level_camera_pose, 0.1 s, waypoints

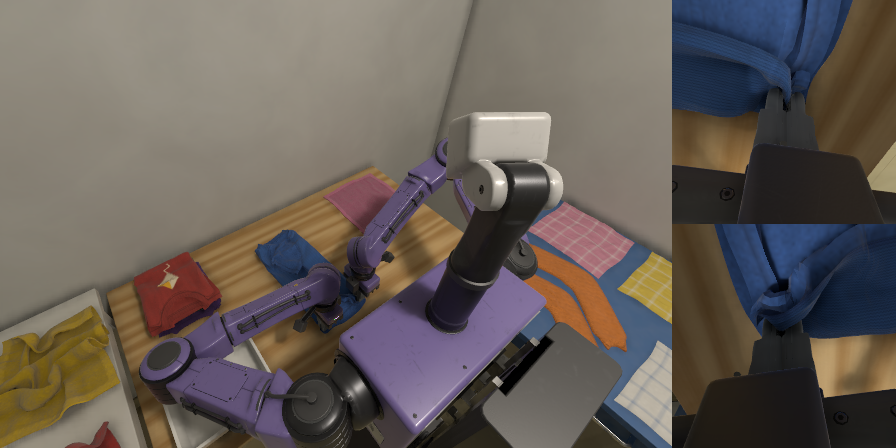R 78 844 496, 0 100 0, -66 0 75, 4. L -22 845 406, 0 100 0, 66 0 -75, 4. Base. Camera 865, 1 73 68, 100 -1 0
R520711374500600500434500575004 L495711352500600500566500425004 B500500500

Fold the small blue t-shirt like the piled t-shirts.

R518707376500600500435500576000 L493707353500600499566499425000
